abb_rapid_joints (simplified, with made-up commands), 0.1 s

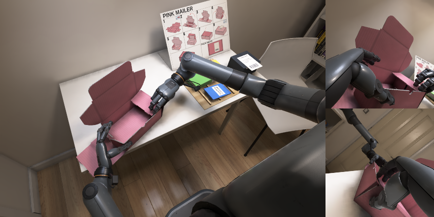R joints 40 26 -35 70 114 -75 -96, 547 18 849, -1 60 -80, -38 74 55, 52, tips 17 12 124, 27 81 125, 6 80 124, -13 41 65. L joints -21 11 10 110 106 -41 -27, 492 216 858, 45 -86 -24, -85 -34 -40, 96, tips 19 2 125, 29 -108 123, 6 -112 122, -19 -113 118. Torso joints 658. Base. Camera 117 225 1501, 52 -28 -81, -48 -88 0
T_ROB_R: MoveAbsJ [40.4,26.1,-34.9,70.0,114.3,-74.9,-96.4], v10, fine, tool0;
T_ROB_R: g_MoveTo 52.2;
T_ROB_R: Set_thumb [16.7,12.1,123.6];
T_ROB_R: Set_index [26.7,81.4,124.6];
T_ROB_R: Set_middle [5.6,80.2,124.3];
T_ROB_R: Set_ring [-13.2,40.8,65.2];
T_ROB_L: MoveAbsJ [-21.3,10.5,10.3,110.5,106.0,-40.8,-27.4], v10, fine, tool0;
T_ROB_L: g_MoveTo 96.0;
T_ROB_L: Set_thumb [19.2,2.4,124.9];
T_ROB_L: Set_index [29.3,-108.3,122.5];
T_ROB_L: Set_middle [5.6,-112.1,121.7];
T_ROB_L: Set_ring [-18.6,-112.7,117.5];
Set_torso [658.4];
Set_base [0.0,0.0,0.0];

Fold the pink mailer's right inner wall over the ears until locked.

T_ROB_R: g_MoveTo 51.6;
T_ROB_R: Set_thumb [16.1,13.2,123.5];
T_ROB_R: Set_index [26.8,80.9,124.7];
T_ROB_R: Set_middle [5.6,80.3,124.3];
T_ROB_R: Set_ring [-13.2,40.8,64.7];
T_ROB_L: MoveAbsJ [-21.3,10.7,10.1,110.4,105.8,-40.7,-26.6], v20, fine, tool0;
T_ROB_L: Set_thumb [18.2,7.4,122.9];
T_ROB_L: Set_index [29.2,-108.5,122.8];
T_ROB_L: Set_ring [-18.7,-110.7,118.3];
Set_base [0.1,0.0,0.0];
